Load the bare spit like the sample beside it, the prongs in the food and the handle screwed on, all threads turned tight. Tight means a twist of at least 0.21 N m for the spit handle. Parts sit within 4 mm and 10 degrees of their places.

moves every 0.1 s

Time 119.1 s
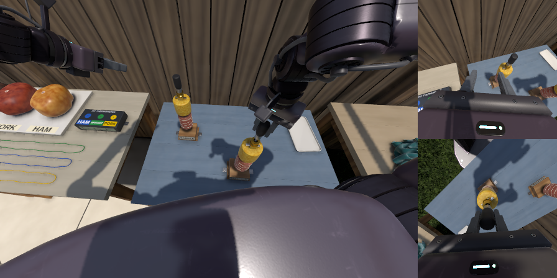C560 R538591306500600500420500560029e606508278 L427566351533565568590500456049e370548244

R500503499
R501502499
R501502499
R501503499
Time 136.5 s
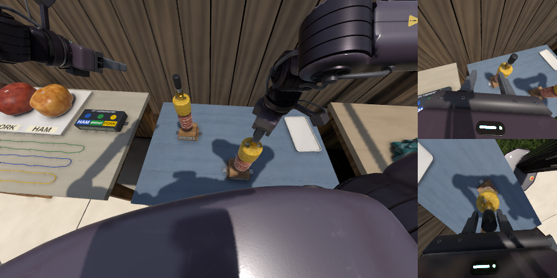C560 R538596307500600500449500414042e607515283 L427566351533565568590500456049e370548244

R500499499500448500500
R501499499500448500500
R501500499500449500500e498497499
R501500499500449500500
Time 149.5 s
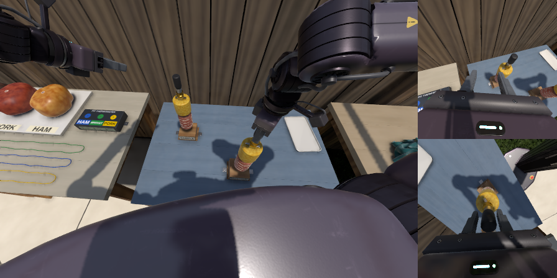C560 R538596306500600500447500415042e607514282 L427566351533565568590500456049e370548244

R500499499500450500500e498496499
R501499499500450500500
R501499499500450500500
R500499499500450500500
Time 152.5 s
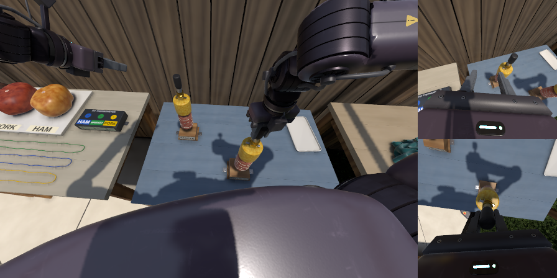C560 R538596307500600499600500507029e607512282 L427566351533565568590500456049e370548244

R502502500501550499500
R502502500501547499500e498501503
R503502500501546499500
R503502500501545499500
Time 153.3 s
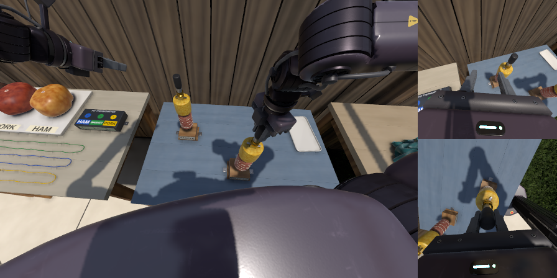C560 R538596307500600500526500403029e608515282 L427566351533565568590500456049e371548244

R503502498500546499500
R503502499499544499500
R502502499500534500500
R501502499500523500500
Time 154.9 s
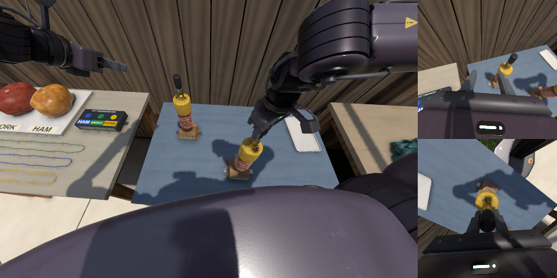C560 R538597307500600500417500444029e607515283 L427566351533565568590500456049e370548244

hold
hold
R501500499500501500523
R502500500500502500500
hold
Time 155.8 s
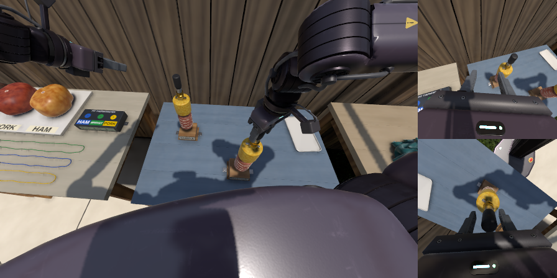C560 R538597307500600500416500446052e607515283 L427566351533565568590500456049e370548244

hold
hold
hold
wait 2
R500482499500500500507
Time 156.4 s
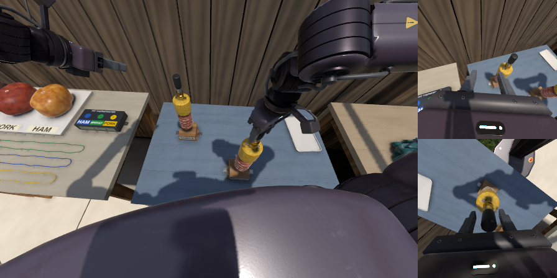C560 R538596306500600499416500446052e607515283 L427566351533565568590500456049e370548244

R501465500500500500512
R503463505500502500500e496485490
R505469512499504499500e492480490
R509478526498507499500e487479495
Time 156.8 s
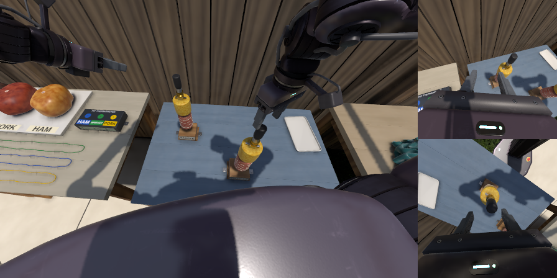C560 R539581311501600499414500449064e606509279 L427565351533565568590500456049e370547244

R513486538498510499500e484482502
R516490543498511499500e481484507
R516490544497512499500e477484510
R516490543497512498500e473485513
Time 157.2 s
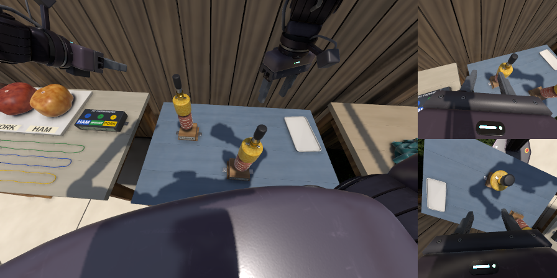C560 R546576330501600494406499465064e598502280 L427566351533565568590500456049e370548244

R515490541498511498500e471487515
R511493530499509499500e477492513
R507496517500505499500e486496509
R504498506e492498505
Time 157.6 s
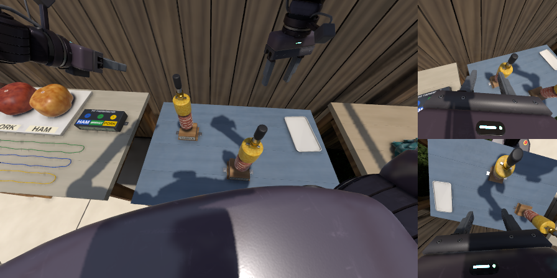C560 R550573342502600491403500476064e589498284 L427566351533565568590500456049e370548243

hold
hold
hold
hold
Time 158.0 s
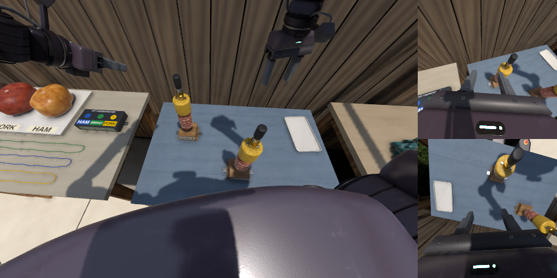C560 R550573342502600492403500476064e589498284 L427566351533565568590500456049e370548244

hold
hold
hold
hold
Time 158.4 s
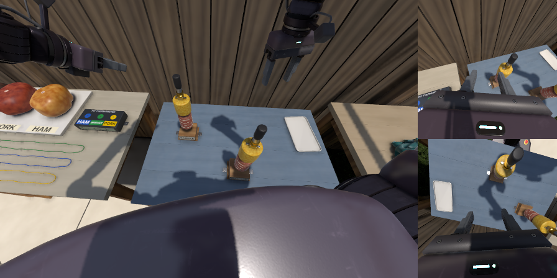C560 R550573342502600492403500475064e589498284 L427566351533565568590500456049e370547244

hold
hold
hold
hold
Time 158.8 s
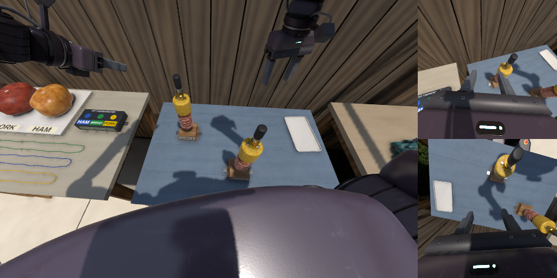C560 R550573342502600492403500475064e589498284 L427566351533565568590500456049e370548244

done
